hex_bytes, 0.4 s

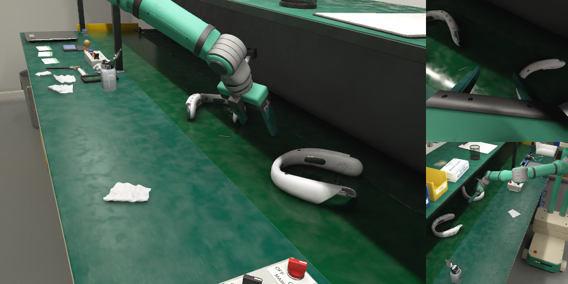R 150 412 961, 40 80 46, 75 0 -66, 92. Camera 508, 2 44 90, 100 -6 0

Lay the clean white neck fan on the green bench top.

6EFBBA7407687CF8BA470
